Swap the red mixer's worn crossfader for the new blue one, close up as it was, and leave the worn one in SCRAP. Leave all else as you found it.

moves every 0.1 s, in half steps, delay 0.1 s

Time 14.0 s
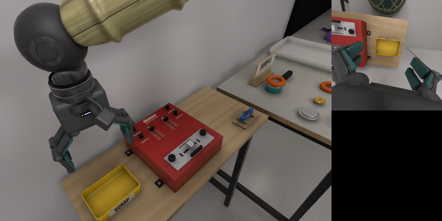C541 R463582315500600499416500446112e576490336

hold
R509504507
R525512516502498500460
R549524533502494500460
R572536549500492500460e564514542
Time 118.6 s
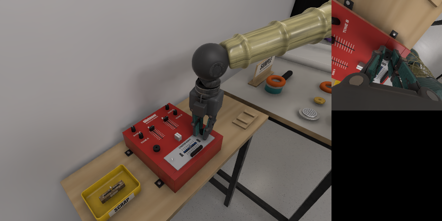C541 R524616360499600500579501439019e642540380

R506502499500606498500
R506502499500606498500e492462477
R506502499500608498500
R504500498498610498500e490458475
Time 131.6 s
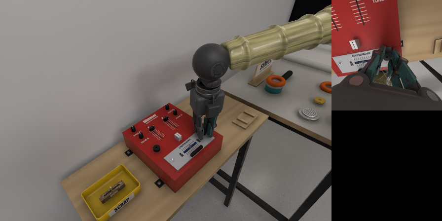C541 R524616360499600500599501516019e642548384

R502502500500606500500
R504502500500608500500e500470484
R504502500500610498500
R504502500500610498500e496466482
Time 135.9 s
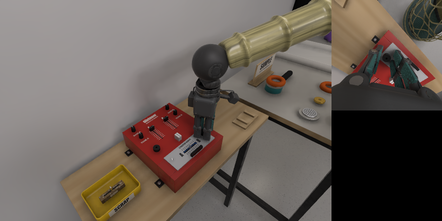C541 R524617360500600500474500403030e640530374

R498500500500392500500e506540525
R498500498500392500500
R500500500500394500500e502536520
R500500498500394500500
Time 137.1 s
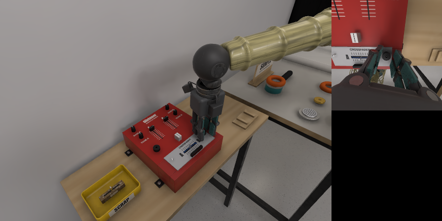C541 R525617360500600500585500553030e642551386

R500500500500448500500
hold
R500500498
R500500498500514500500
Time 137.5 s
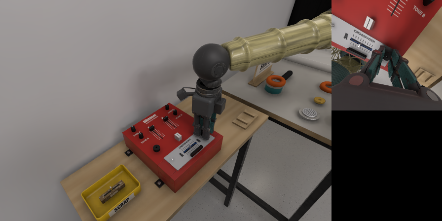C541 R525617360499600500555500583020e642554387

R500500498500554500500
R500500498500590498500e499478492
R500500498500604498500
R502500500500608500500e501474488
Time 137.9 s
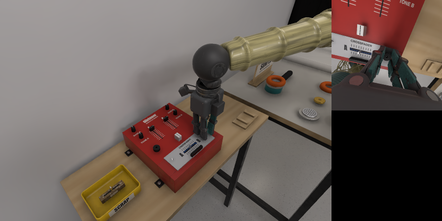C541 R524617360500600500581500558019e642552386

R502500500500608500500
R502500500500608500500e499470486
R502500500500608498500
R504502500500608498500e498468484
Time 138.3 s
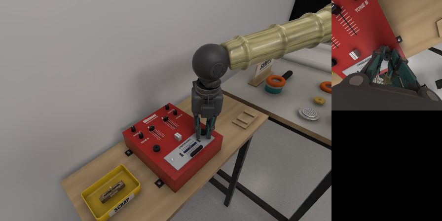C541 R524617360499600500599501483019e642546383

R504502500500608498500
R504502500500608498500e498468482
R504502498500608498500
R504502498500608498500e496464480
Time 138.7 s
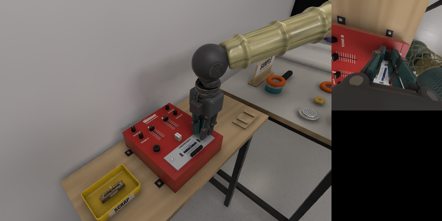C541 R524617360499600500556500417019e641539379

R504502498500608498500
R504502498500608500500e494462477
R504502498500608498500
R504502498498610498500e490458473
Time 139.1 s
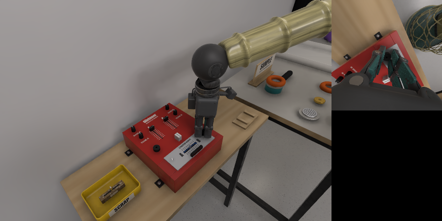C541 R524617361499600500480500402018e640531375

R504502498498612498500
R504502498500614500500e487452465
R504502498500614498500
R504502498498614498500e482448460
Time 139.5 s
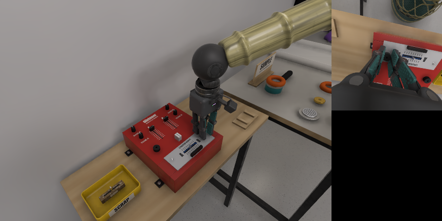C541 R524617361499600500421499439018e638521368

R504502498500612498500
R502502498500606500500e476446454
R502500498500596498500
R502500500500580498500e477458462
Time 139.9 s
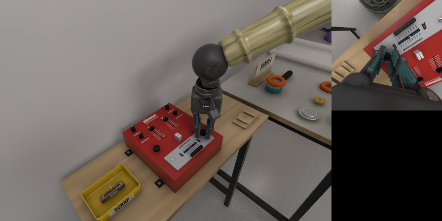C541 R524617360499600500404499527018e634510359

R502500500500562500500
R502500500500540500500
hold
R502500500500508498500
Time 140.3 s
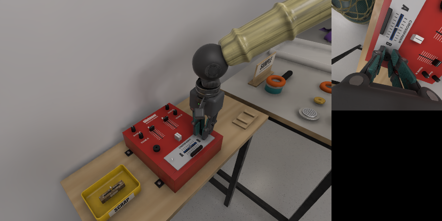C541 R524617360499600500424500566018e630503352

hold
hold
R502500500500530500500e491484485
R502500500500560500500
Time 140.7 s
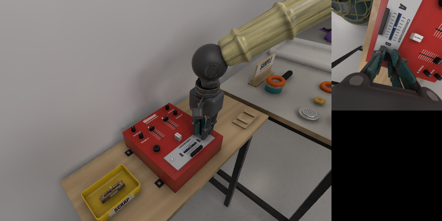C541 R524617360500600500426500568018e630502352

R504500502500576498500e468456451
R504500502500580498500e465456446
R504500502502556498500
R504498502502526498500
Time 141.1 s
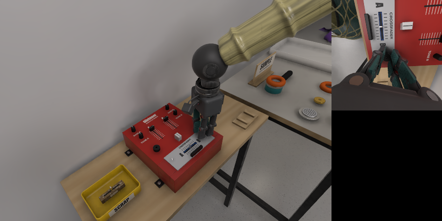C541 R524617360499600499467501595018e624495343

hold
hold
R500500500500500500500
hold
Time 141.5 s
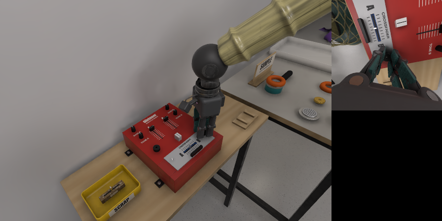C541 R524617360500600499477500597018e622493341

hold
hold
R500500500
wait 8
R500500500500502500512
R502498502500504500500
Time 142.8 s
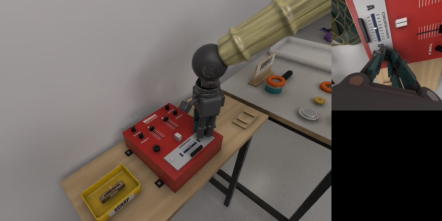C541 R524617360500600499476501597018e622493341

R504498502502506500500
R502498500
hold
hold
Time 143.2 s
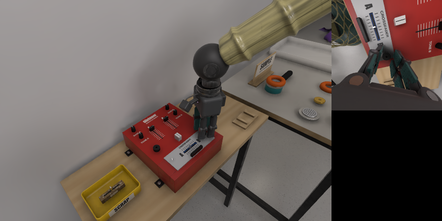C541 R524617360499600500479500598030e622492339

hold
R500484500
R498472498500496500500
R494472497500480500500e519508508
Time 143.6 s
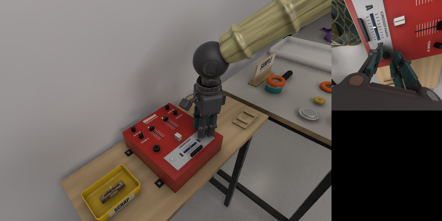C541 R524615360499600500479500598030e623492339

R490480497500460498500e519522528
R484492495500430498500e517536550
R479500490498406500500e516548566
R475500490498394500500e512554569
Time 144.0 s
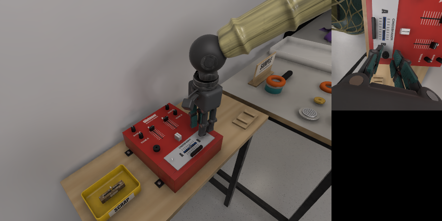C541 R522611359500600500442500581030e627496344

R475502492500390500500e506556567
R475502490500390500500e500554562
R475500490500390500500e497552558
R475500490500390500500e491552553
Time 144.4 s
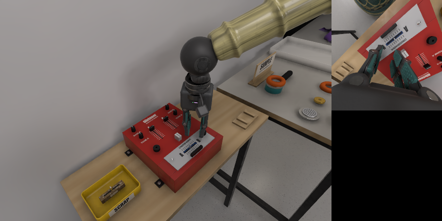C541 R516611357500600500401500512030e628507358

R475502490500390500500e487550551
R475502490500390500500e486548547
R475500492500390500500e484546543
R475500492500390500500e480544540
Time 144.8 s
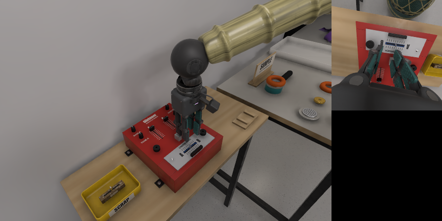C541 R511611355500600500425500434030e626518370

R475500490500390500500e478544538
R475502490500390500500e477542534
R477502490500390498500e475540532
R475500490500390500500e475538530
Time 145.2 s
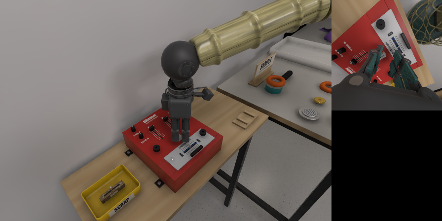C541 R506611353500600500498500400030e621527378

R475500490498390500500e475538530
R475500490500390500500e473538528
R475502490500390500500e471538525
R475502490500390500500e472538523
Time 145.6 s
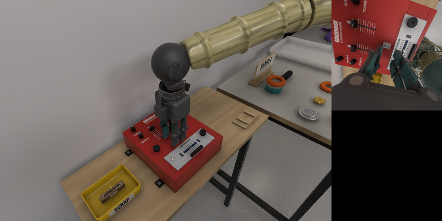C541 R500611351500600500573500432030e615536384

R477500492500390500500e470536521
R477500490500390500500e470536521
R475500490500390500500e470536521
R475500490500392500500e468536519
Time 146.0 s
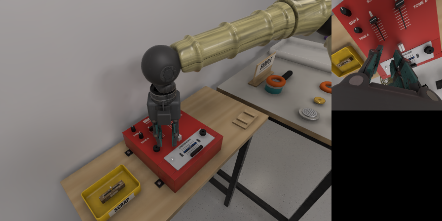C541 R495611349500600500600500508030e609544389

R477500490500392500500e468534515
R477500490500394500500e470534515
R477500492500396500500e469534513
R481500492500416500500e475526510
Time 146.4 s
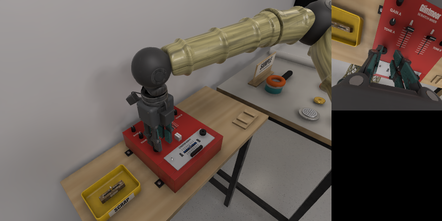C541 R490611347500600500563500578030e602551393

R488502495500444500500e483518506
R494500497500472500500
R498500500500490500500
hold
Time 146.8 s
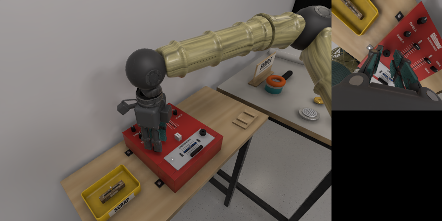C541 R488611347500600500530500595030e598555394

hold
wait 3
R502508498
R506516499
R504524500
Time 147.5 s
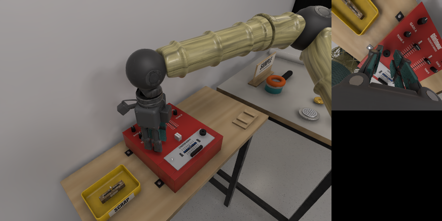C541 R488611347500600500530500595030e598556394

R502528500
R500520500
R500508500
hold
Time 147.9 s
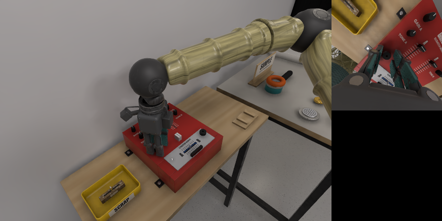C541 R489617347500600500530500595030e598558395

R500500498500500500479
hold
hold
hold
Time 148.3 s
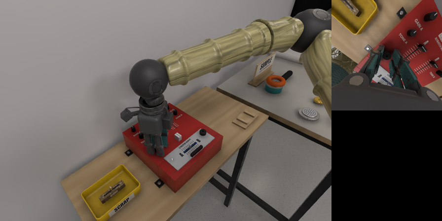C541 R489617347500600500530500595021e598558395

hold
hold
R498486500e500500500
R502476498e502494498
R518480484e510492497
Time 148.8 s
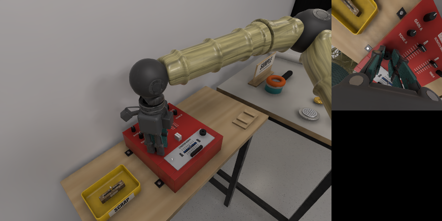C541 R489617347500600500530500595020e598558395

R535490467e520492496
R548496456e528492497
R551498453e528492497
R533498469
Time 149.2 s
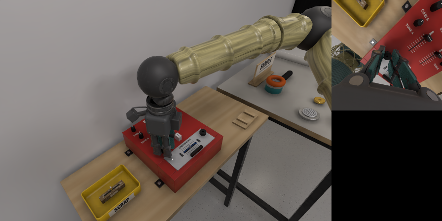C541 R494613342500600500530500595020e603556394

R513500487
R502506496
R500512498498504498500
R500512500500524500500
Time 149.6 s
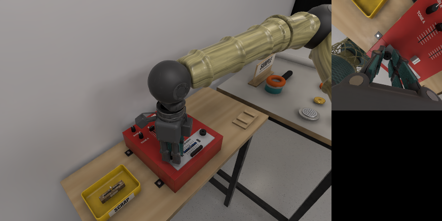C541 R500614336500600500530500595020e605555394

R498510500500544500500e502490496
R500506500500554500500e503488494
R500504498500552500500
R500502498500532500500
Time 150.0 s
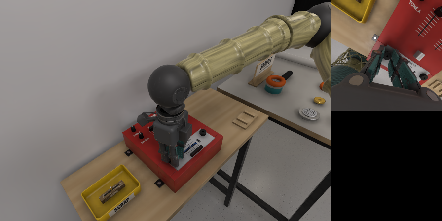C541 R500616337500600500551500586020e605553393

hold
hold
R502502500500544500500e503488494
R500502500500588500500
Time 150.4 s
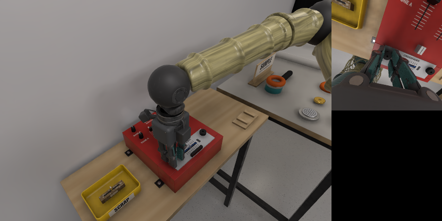C541 R500616336500600500567500575020e606551393

R502502500500602500500e506462482
R502502502500604500500e506464482
R504502502500606500500e506462480
R504502502500606500500
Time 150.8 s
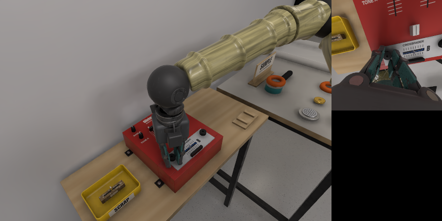C541 R499616336500600500599501513020e606544389

R506502503500606498500e504456474
R506502503500608498500e502456474
R508502503500610498500e501452470
R508502501500610496500e499450468
